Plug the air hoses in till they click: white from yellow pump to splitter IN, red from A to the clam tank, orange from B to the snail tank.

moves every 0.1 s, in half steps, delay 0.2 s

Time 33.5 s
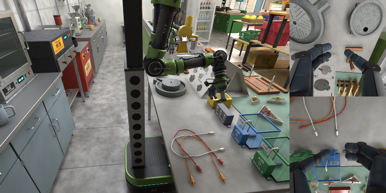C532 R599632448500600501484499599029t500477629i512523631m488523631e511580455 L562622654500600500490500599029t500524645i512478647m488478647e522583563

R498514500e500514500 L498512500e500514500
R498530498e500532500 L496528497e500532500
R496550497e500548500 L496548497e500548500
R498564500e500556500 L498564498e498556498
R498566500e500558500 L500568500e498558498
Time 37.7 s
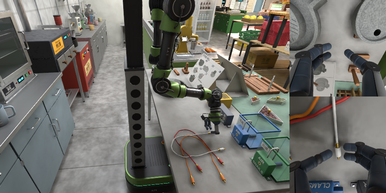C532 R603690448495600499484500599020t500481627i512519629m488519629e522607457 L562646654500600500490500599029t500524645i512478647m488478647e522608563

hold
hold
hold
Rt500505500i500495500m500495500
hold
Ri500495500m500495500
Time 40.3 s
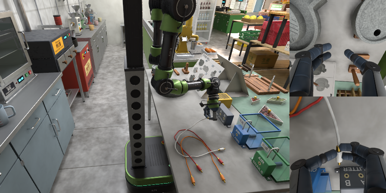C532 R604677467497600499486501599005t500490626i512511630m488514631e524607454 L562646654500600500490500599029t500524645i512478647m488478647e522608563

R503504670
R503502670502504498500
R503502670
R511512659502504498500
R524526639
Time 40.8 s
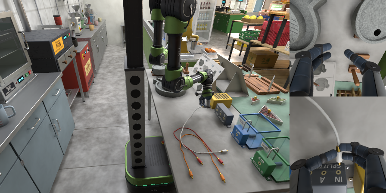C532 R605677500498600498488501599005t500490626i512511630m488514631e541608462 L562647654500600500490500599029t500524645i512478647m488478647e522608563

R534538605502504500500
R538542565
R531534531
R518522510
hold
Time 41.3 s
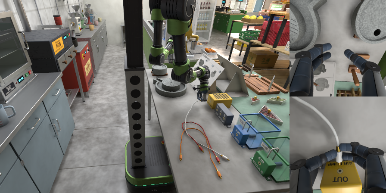C532 R610683526498600499490501600005t500490626i512511630m488514631e556603481 L562647654500600500490500599029t500524645i512478647m488478647e522608563

hold
hold
hold
R520496490502496502500
R540494483501494506500
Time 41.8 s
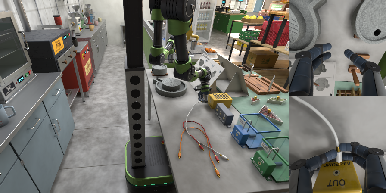C532 R613685527498600499491500600005t500490626i512511630m488514631e558602484 L562647654500600500490500599029t500524645i512478647m488478647e522608563

R544494482
R535496489
R521498496
R516498499
R518496502500500500500
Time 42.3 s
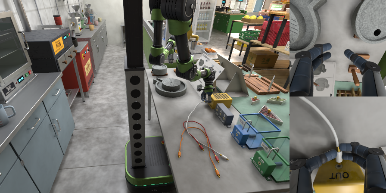C532 R618685525495600500488500599005t500490626i512511630m488514631e562601485 L562647654500600500490500599029t500524645i512478647m488478647e522608563

R524496501500500502500
R530496502
R534498503
R532496502
R522498502
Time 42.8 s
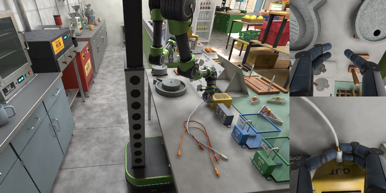C532 R621685525493600499488500599005t500491626i512511630m488514631e565599487 L562647654500600500490500599029t500524645i512478647m488478647e522608563

R510498502501500496500
R500498500
R498498500501500496500
hold
hold
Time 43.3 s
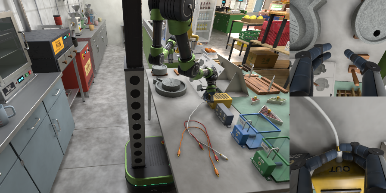C532 R622685526494600499488500599004t500491626i512511630m488514632e566598487 L562646654500600500490500599029t500524645i512478647m488478647e522608563

hold
hold
R498498498
hold
hold
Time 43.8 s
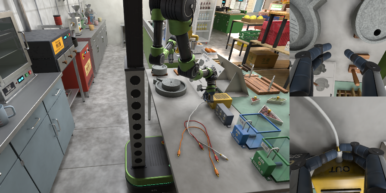C532 R622685526495600499488500599004t500491626i512511630m488514632e565599487 L562647654500600500490500599029t500524645i512478647m488478647e522608563

hold
Rt500515490i500486492m500483489
Rt500506496i500494496m500491493
R498498500t500493502i500506499m500502497
Rt500486504i500511501m500508499
Rt500485504i500513501m500509499
Ri500509501
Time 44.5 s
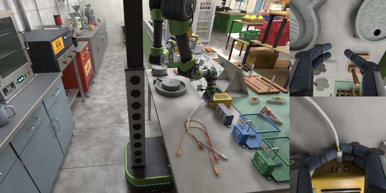C532 R622685526495600499488500599007t500489626i512512630m488515632e565599486 L562647654500600500490500599029t500524645i512478647m488478647e522608563

Rt500496501i500504501m500503500
hold
R498492498
R496474497
R483452493502500498500
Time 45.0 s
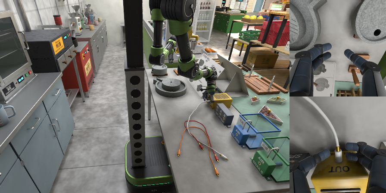C532 R622685526495600499488500599030t500476630i512523631m488523631e565599486 L562647654500600500490500599029t500524645i512478647m488478647e522608563

R459432482505500497500
R439430455505502493500
R442448411508512491500
R457472369508522491500
R472490342505530495500
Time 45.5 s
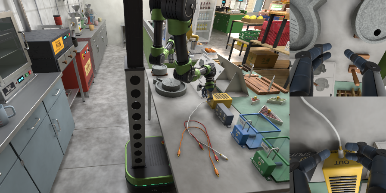C532 R616675522498600501488498599030t500476630i512523631m488523631e558603480 L562647654500600500490500599029t500524645i512478647m488478647e522608563

R480498331502536498500
R484500332500538502500
R484502332497540504500
R484502332495542505500
R485502330495544507500
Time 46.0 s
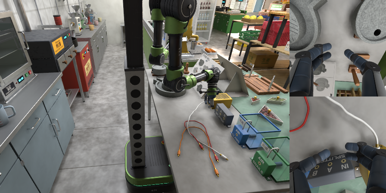C532 R612673492501600505509495599030t500476630i512523631m488523631e542608462 L562646654500600500490500599029t500524645i512478647m488478647e522608563

R487502330494546509500
R487502330496546509500
R487502330496544507500
R487502330497542504500
R487502330498540502500
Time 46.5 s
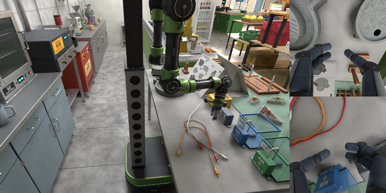C532 R609673459496600504539498592030t500476630i512523631m488523631e534608458 L562647654500600500490500599029t500524645i512478647m488478647e522608563

R485502330498540502500
R485504330498540502500
R486510334498538502500
R487526349496534499500
R489538371498530500500
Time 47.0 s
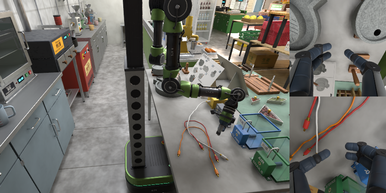C532 R607674426496600505563499578030t500476630i512523631m488523631e536608459 L562647654500600500490500599029t500524645i512478647m488478647e522608563

R490544404498522500500
R494538436498514500500
hold
hold
R499504496
